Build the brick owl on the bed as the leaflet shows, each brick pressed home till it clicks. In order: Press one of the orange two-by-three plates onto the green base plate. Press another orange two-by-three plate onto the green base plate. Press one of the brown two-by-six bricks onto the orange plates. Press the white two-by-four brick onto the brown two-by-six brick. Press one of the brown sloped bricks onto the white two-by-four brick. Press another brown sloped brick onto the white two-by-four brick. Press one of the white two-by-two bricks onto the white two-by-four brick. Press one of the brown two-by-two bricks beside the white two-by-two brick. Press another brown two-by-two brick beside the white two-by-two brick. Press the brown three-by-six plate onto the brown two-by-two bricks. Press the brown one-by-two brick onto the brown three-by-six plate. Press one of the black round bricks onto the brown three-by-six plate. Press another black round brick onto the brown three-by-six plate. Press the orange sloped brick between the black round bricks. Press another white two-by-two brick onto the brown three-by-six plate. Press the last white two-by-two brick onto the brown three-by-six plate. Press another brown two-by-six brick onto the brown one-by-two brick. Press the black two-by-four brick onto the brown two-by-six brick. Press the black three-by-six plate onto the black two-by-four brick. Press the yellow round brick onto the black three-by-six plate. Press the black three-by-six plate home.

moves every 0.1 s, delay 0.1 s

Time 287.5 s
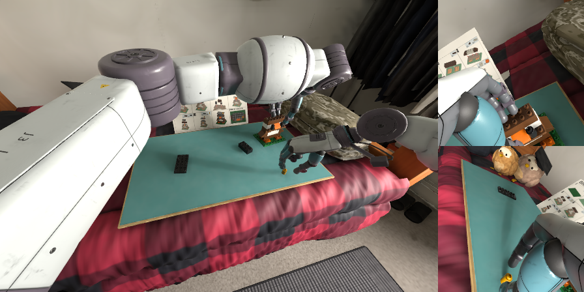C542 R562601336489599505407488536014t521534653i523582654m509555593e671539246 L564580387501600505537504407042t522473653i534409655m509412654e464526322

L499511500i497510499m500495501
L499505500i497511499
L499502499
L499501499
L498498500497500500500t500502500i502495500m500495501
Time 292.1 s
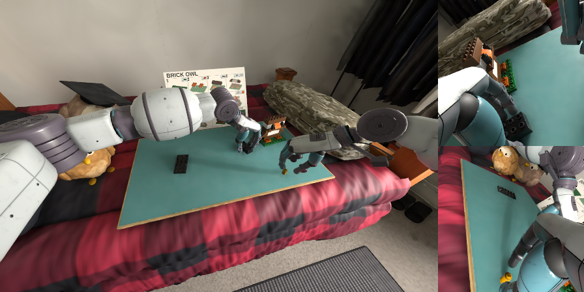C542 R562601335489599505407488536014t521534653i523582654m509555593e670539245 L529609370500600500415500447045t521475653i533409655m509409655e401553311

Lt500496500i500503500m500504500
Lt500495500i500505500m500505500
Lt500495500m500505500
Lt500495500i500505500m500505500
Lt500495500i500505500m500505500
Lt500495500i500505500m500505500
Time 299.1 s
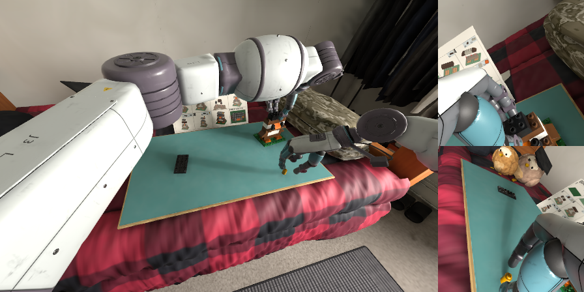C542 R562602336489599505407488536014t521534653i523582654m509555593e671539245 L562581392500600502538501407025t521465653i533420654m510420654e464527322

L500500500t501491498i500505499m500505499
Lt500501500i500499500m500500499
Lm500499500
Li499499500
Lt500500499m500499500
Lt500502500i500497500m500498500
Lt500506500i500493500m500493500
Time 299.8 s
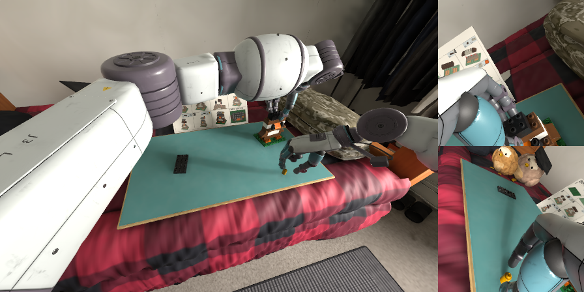C542 R562602335489599505407488536014t521534653i523582654m509555593e671539245 L562581391500600501538501407030t521468653i533418655m510418654e464527321

Lt500506500i500492500m499493500
Lt500504500i500496500
Lt500501500m500499500
hold
hold
hold
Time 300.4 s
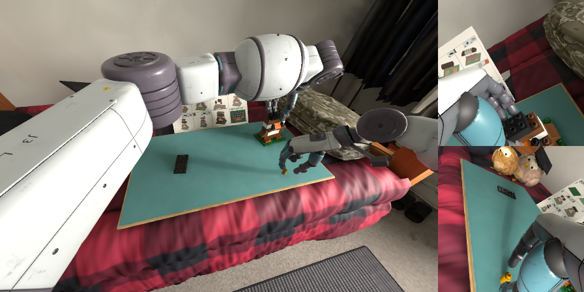C542 R562602335489599505407488536014t521534653i523582654m509555593e671539245 L562581391500600501538501407042t521474653i533411655m509411654e464527321

L500499500
hold
L500498500
L500493500
L500487500
L500484500
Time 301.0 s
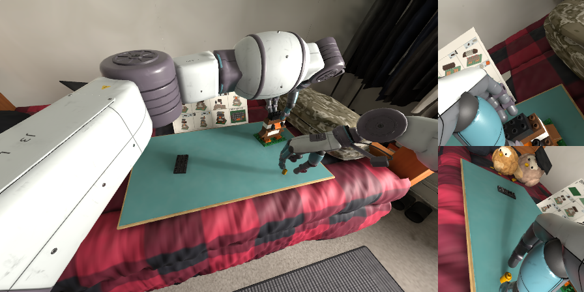C542 R562602335489599505407488536014t521534653i523582654m509555593e670539245 L562578391500600501538501407042t521474653i533411655m509411654e464526321

L500484500e502487499
L496486498e495488499
L492489496
L487494495
L485498495
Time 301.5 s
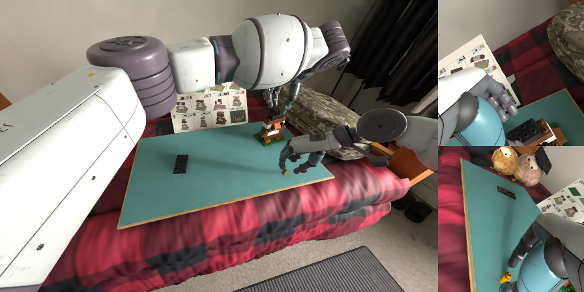C542 R562602336489599505407488536014t521534653i523582654m509555593e670539245 L559571390500600502538501407042t521473653i533411655m509411654e462522321

L490500497
hold
L501500499
hold
hold
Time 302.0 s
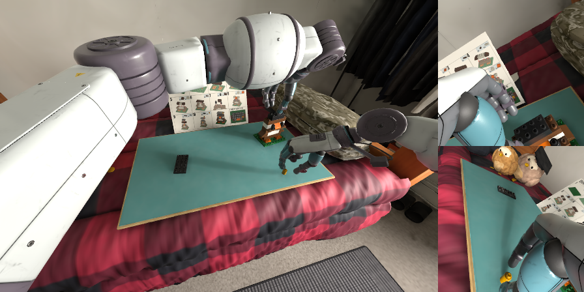C542 R562602335489599505407488536014t521534653i523582654m509555593e670539245 L556571389500600501538501407042t521473653i533411655m509411654e458522321

hold
Lt500501501i500498501
Lt500509502i498488502m498510496
Lt500523502i495475502m498529472
Lt501530500i494467499m499531454
Lt501530497i495474497m498520452
Lt500520497i495483496m500507466
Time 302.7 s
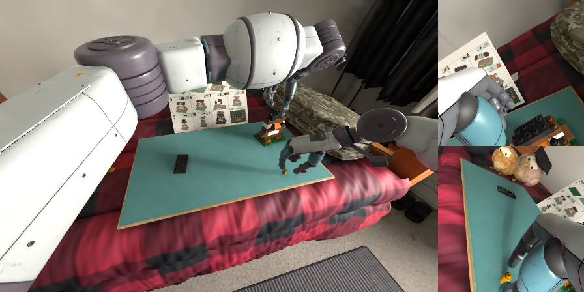C542 R562602335489599505407488536014t521534653i523582654m509555593e671539245 L556571389500600501538501407060t521494655i531387657m508438628e458522321

Li494494497m501503487
Lm501501493
hold
L498500499500502500500t500497501i498501500
L495500498500503500500t500493501i499504500
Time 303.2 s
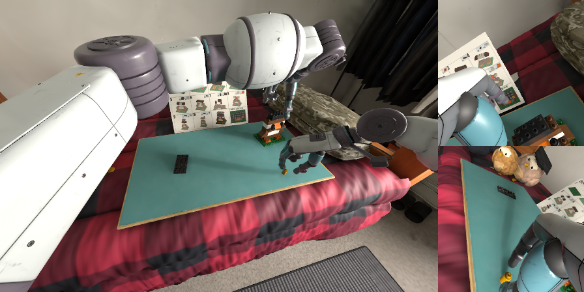C542 R562602335489599505407488536014t521534653i523582654m509555593e670539245 L556571389500600501538501407082t521513652i522375654m508446594e458522321

L488501496500506500500t500490501i499507500
L481503493500510499500t500489500i500508499
L474505490500514499500t500490500i500506499e454504500
L470507488500516498500t500490500i500506499e448505498
L468508487499518498500t500489500i500508500e444508495
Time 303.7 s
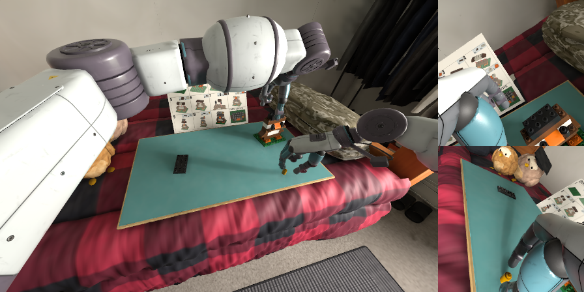C542 R562602335489599505407487536014t521534653i523582654m509555593e670539245 L548572386501600502523502403063t521500653i521387655m509445593e444523322

L467508486499518498500t500490498i500510496e443510492
L466509486499518498500t501489492i501511490e445512490
L466510486499518498500t502489485i502510486e445513487
L466510487499519498500t502491485i501504492e448514485
L467509487499519498500i501503492e451513483
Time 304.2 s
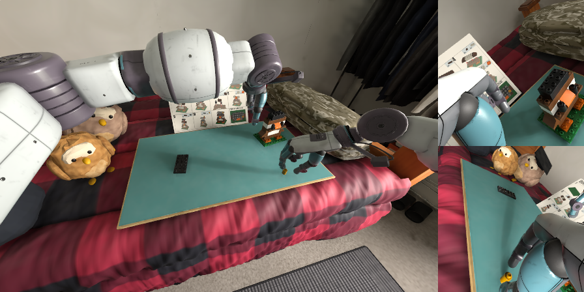C542 R562601335489599505407487536014t521534653i523582654m509555593e671539244 L531577378504600501490502401037t523482646i523403645m509445593e415528317

L467510487498518498500t499497494i501503494e453514481
L467510487498518498500t500500499i501502497e456514480
L467511487498518498500e457514478
L466512487498518498500i500499501e460514477
L466510488498519498500e464512477
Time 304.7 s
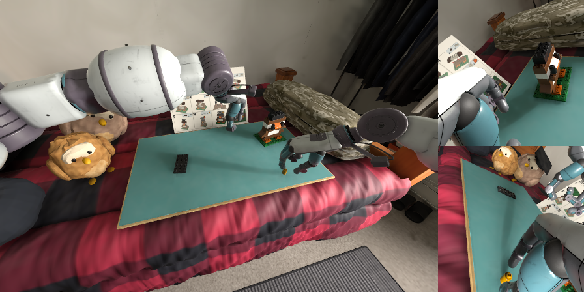C542 R562601335489599505407487536014t521534653i523582654m509555593e671539244 L514582371506600498457501410031t524477636i524406638m509445593e390535307

L467512487498519499500e466513477
L467511488498518499500e469513477
L467512488498518498500e472513477
L467512487498519498500
L467513487498519499500
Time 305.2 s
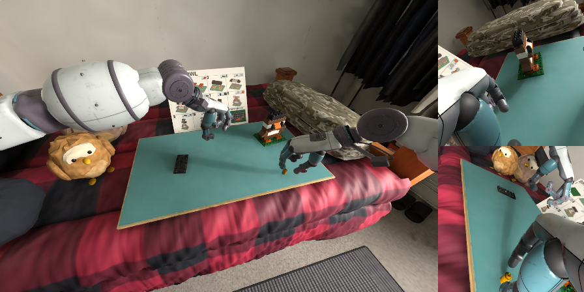C542 R562601335489599505407487536014t521534653i523582654m509555593e671539245 L496588364507600494429501430031t524478636i524406638m509445593e372541295

L467514488497518499500
L468514488497518499500
L467515488497518500500e486511484
L467515487498519500500e488510486
L468516487498519500500e490511487
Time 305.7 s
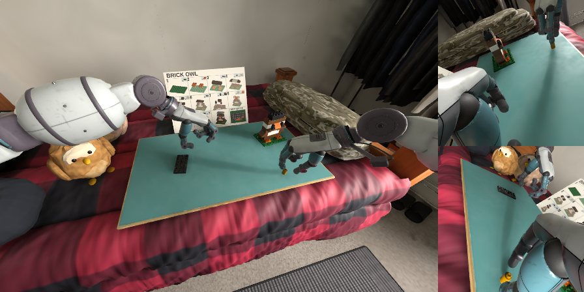C542 R562602335489599505407488536014t521534653i523582654m509555593e671539245 L478596357506599489409501458031t524478636i524406638m509445593e362549284

L468518487497518500500e492511489
L471518489497517500500
L474519491497515500500
L481517493498511500500
L489514496499506501500
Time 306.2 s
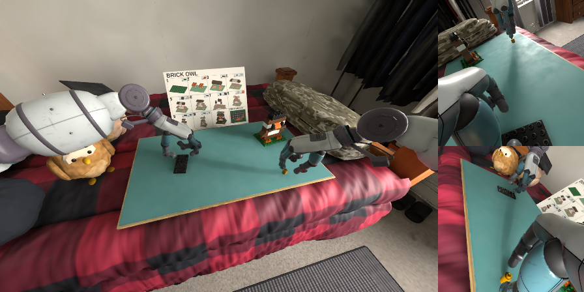C542 R562601335489599505407488536014t521534653i523582654m509555593e671539244 L462604350503599485401501488031t524478636i524406638m509445593e357555278

L496509498499503501500
L499504499
hold
hold
L502503501500501500500
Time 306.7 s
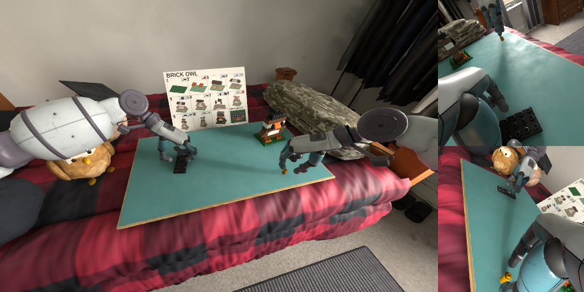C542 R562601335489599505407488536014t521534653i523582654m509555593e671539245 L459609349501599484400500494031t524478636i524406638m509445593e357557277

L504506502
L503510502499501501500
L502512501
L501510500500501500500
L500506500
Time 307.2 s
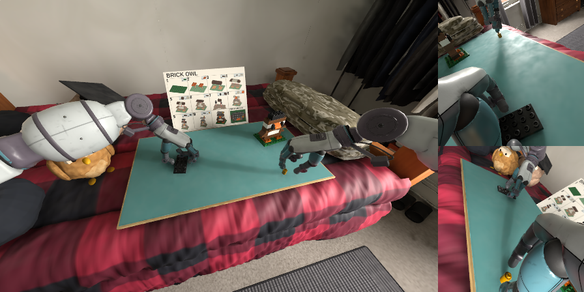C542 R562601335489599505407488536014t521534653i523582654m509555593e670539244 L460613349500598483400500496031t524478636i524406638m509445593e359559278

L499503500
hold
Lt500498498i500502498
Lt500495498i501505498
Lt500495498
Li501504499
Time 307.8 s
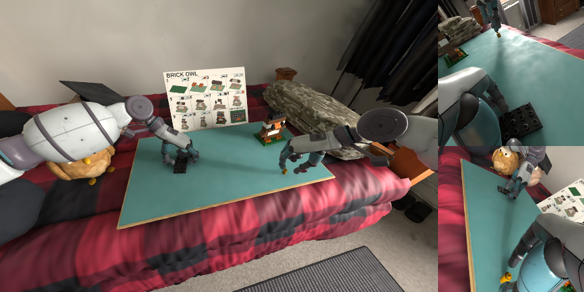C542 R562601335489599505407488536014t521534653i523582654m509555593e671539245 L460614349500599483400500497029t524476634i524408636m509445593e359560278

Lt499500500i500501500
Lt500501501i500502499m500500499
Lt500499501i500504499m500501496
hold
Lt501497498i501505499m500500496
Lt501496498m500500496
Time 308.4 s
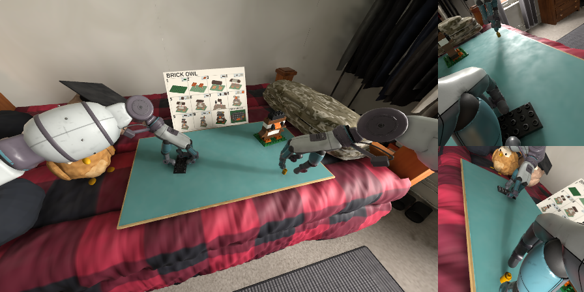C542 R562601335489599505407488536014t521534653i523582654m509555593e670539245 L460614349500599483400500496025t524474634i525412635m509446590e359560278

Lm500500496
Lm500500496
L500498500t500496498i500505499m500500496
L501493500500499500500m500500496e499492501
L505487502500497500500e500491502
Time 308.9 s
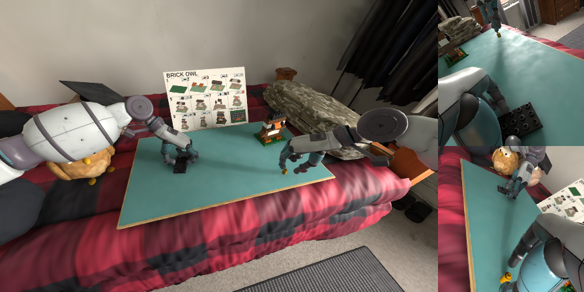C542 R562601335489599505407488536014t521534653i523582654m509555593e671539245 L460613349501599483400500496024t525473634i525412635m509446583e359560278

L509482504500495500500t500496499m500499497e501492503
L515481506500492500500e503492506
L519479509500489500500e504489508
L524477511500486499500i501506498m500499498
L528477512500484499500
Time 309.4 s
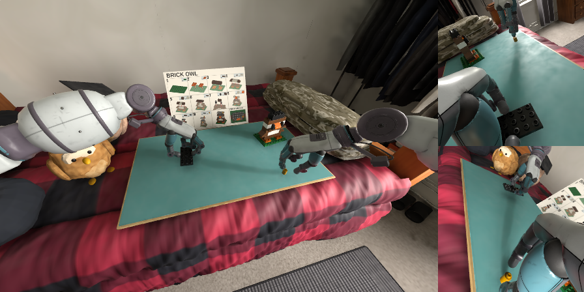C542 R562601335489599505407488536014t521534653i523582654m509555593e671538245 L468603352503598483402499482024t525473634i525412636m509445580e360554281

L531478513500483499500
L533479514500482499500e511485514
L533480515500481499500e512481515
L533481515500481499500
L534482514500481499500
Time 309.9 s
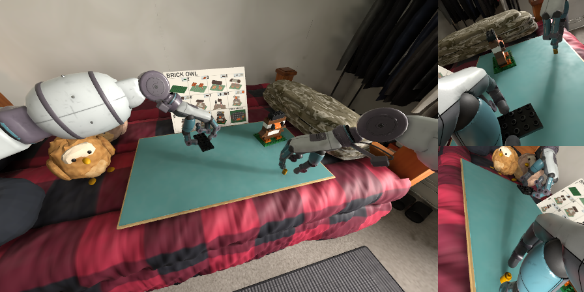C542 R562601335489599505407488536014t521534653i523582654m509555593e671538245 L485592360509598483413500451025t525473634i525412635m509444578e366547288

L533483514500481499500
L533484514501481499500
L534485514501481499500e522482518
L534486514501481499500e523482518
L533486515501481499500e525484518
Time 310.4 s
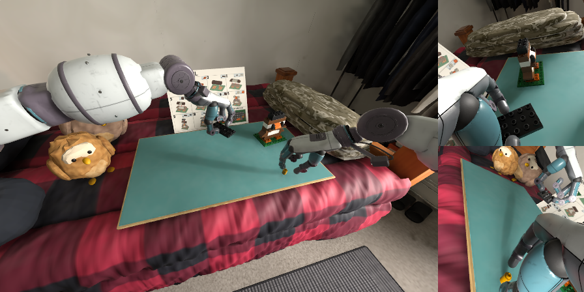C542 R562601335489599505407488536014t521534653i523582654m509555593e671539245 L503583368516598487436500424025t525473634i525412635m509444578e376539298

L533487515501481499500e527486518
L533487514501481499500e531486519
L534489514501481499500e533488519
L534490514501481500500e537487519
L534490514501481500500
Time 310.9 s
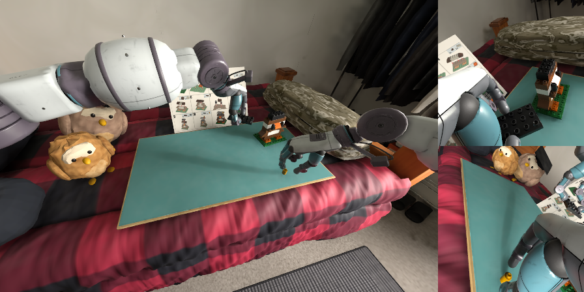C542 R562601335489599505407488536014t521534653i523582654m509555593e671538245 L521577376521598493466501406025t525473634i525412635m509444578e392531308

L534489514501481500500
L534492514501481500500
L534492514501481500500e547487515
L534494514501481500500e548488513
L534495514501481500500e549491511
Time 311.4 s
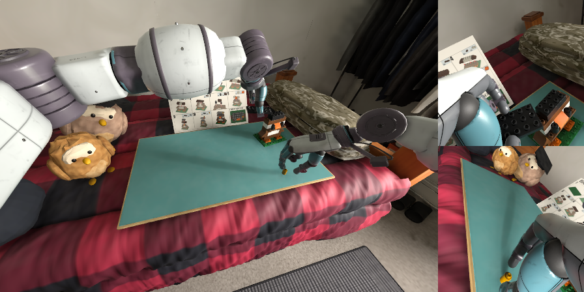C542 R562602335489599505407488536014t521534653i523582654m509555593e671538245 L539572383523597501500501400025t525473634i525412635m509444578e414525317

L534498514501481500500e553495510
L533500514501481500500e552495507
L530505512502483500500e549498505
L525508509502486500500e542501503
L516512506501491500500e528506502
